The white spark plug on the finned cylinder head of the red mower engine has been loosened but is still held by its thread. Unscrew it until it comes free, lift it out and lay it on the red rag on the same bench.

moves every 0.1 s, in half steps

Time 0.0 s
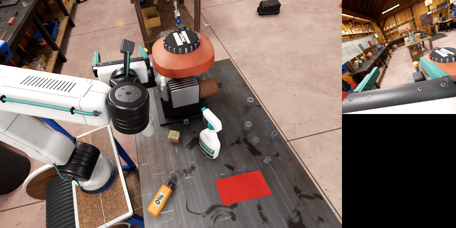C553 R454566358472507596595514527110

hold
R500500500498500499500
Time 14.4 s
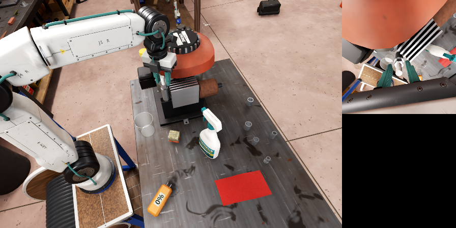C553 R478617376500600500588500453035

R500498500500562500500
R500498500500534500500
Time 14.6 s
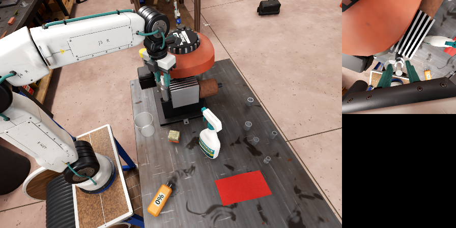C553 R478617376500600500577500436035

hold
R498500499500502500500
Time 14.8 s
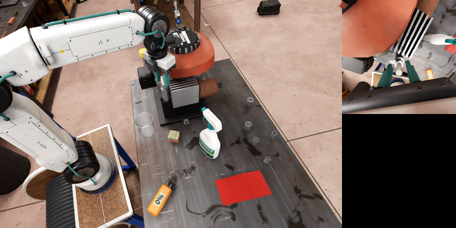C553 R478617376500600500576501434035

R498500499500500500476
R500500500
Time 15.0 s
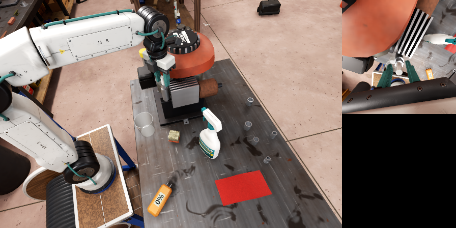C553 R478617376500600500576501434035

hold
hold
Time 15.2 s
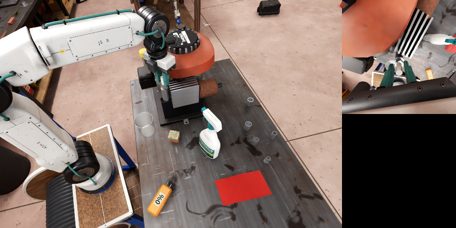C553 R478617376500600500576501435014

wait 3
R500500500500500500496
hold
hold
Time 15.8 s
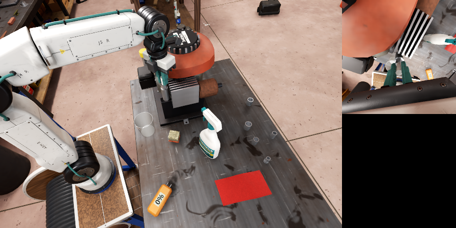C553 R478617376500600500576501435014

R500500500500476500500
R500500500500448500500
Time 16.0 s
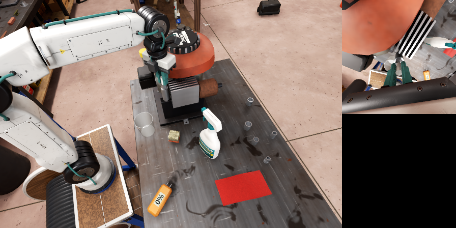C553 R478617376499600500584501445014

R500500500501422498500
R500500500501402498500
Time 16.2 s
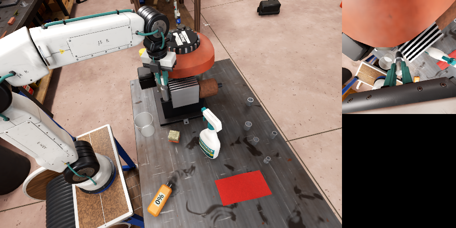C553 R478617376500600500597500476014

R500500500500396500500
R500498500500396500500
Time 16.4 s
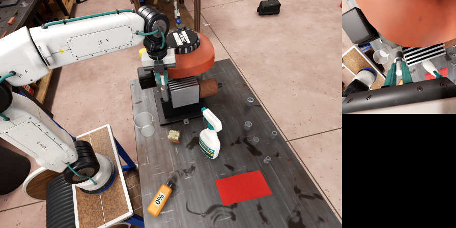C553 R478617376500600500599500516014

R500498500500394500500
R500498500500394500500
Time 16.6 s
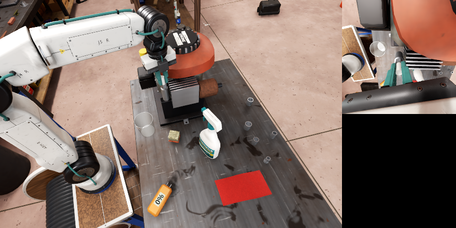C553 R478617376500600500584500554014

R500498500501396498500
R502498501501394498500
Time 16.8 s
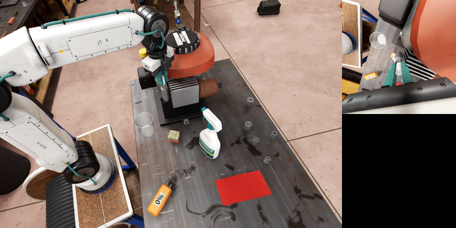C553 R478617376500600500556500583014

R502498501500394500500
R502498501500394500500
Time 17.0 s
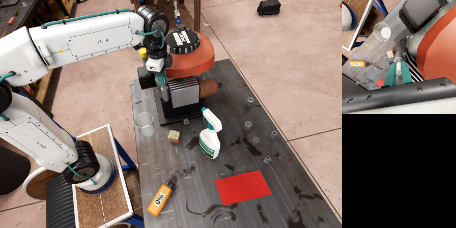C553 R478617376500600500519500598014

R502498501500394500500
R502498501500394500500
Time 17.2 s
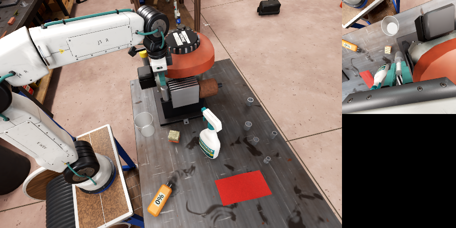C553 R478617376500600500478500598014

R502498501500396500500
R502498501500396500500
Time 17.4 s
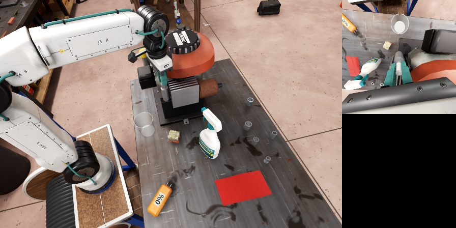C553 R478617376500600500441500581014

R502498501500394500500
R501498503500394500500
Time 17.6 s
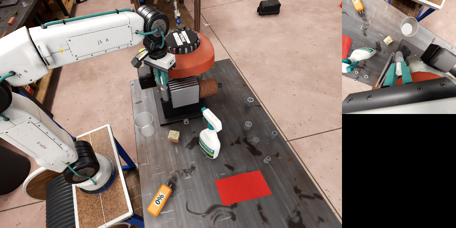C553 R478616375500600500414500551014

R501498503500394500500
R501498503500394500500
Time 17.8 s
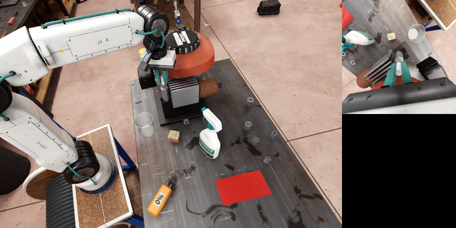C553 R478616375500600500401500512014

R501498503500396500500
R501498503500394500500
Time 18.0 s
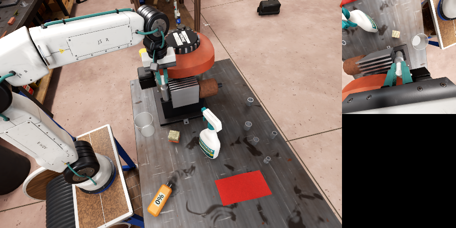C553 R478616375500600500404500472014

R499498502500394500500
R499498502500394500500
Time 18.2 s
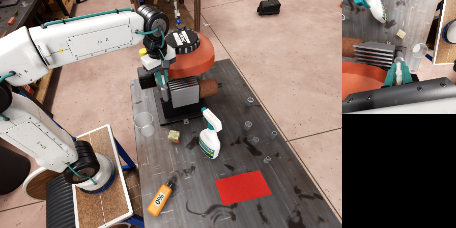C553 R478616375500600500423500436014

R499498502500394500500
R499498502500396500500
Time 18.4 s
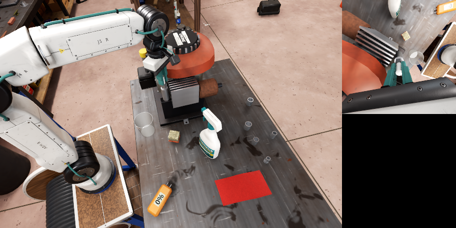C553 R478616376500600500455500411014

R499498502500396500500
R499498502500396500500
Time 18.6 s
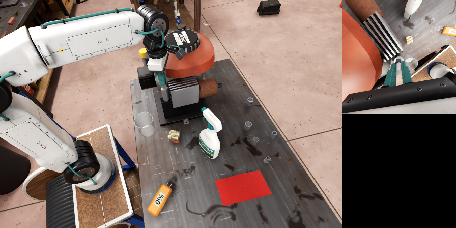C553 R478616376500600500493500400014

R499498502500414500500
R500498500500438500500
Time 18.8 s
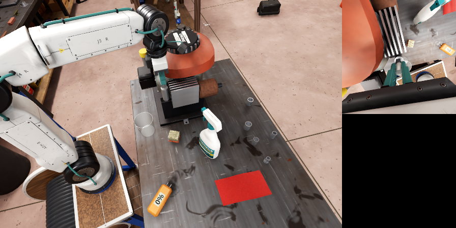C553 R478616376500600500523500403014

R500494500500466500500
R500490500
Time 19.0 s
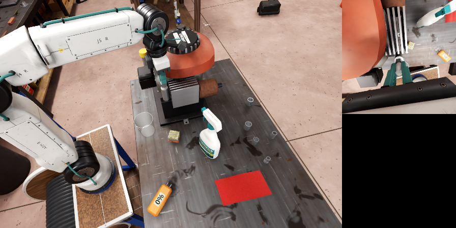C553 R478615376500600500532500405014

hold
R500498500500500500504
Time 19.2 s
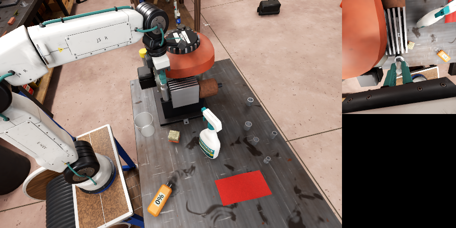C553 R478615376500600500532500405015

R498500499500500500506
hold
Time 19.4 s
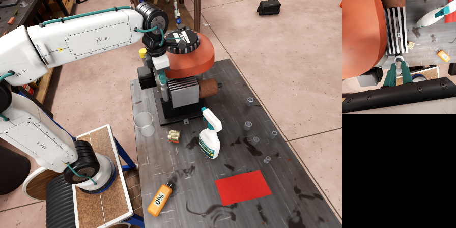C553 R478615376500600500532500405015

R500500500
hold
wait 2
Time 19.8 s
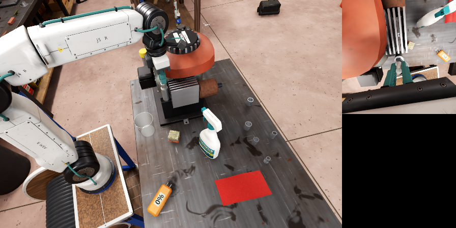C553 R478615376500600500532500405014

R500500500500500500510
hold
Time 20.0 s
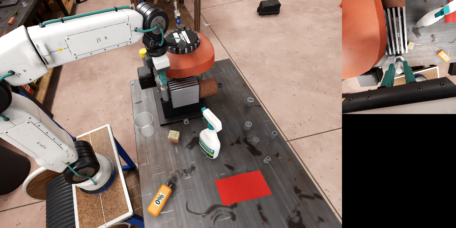C553 R478615376500600500532500405024

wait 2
R500502500
R500510500
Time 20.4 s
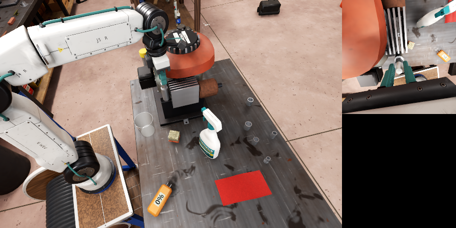C553 R478615376500600500532500405024

R500510500500500500487
R500504500
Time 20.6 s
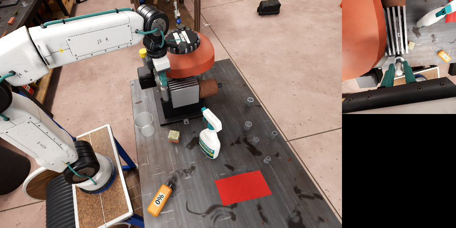C553 R478616376500600500532500405024

hold
hold
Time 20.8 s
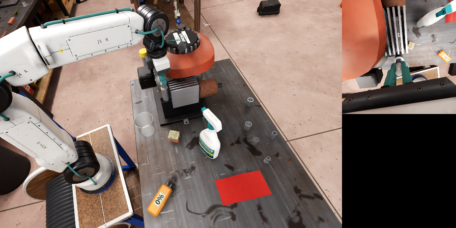C553 R478616376500600500532500405014

R500498500
R500492500500500500496
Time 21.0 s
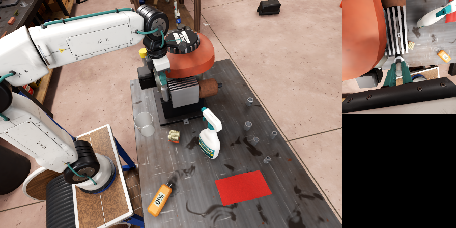C553 R478616376500600500532500405014

R498490499
hold
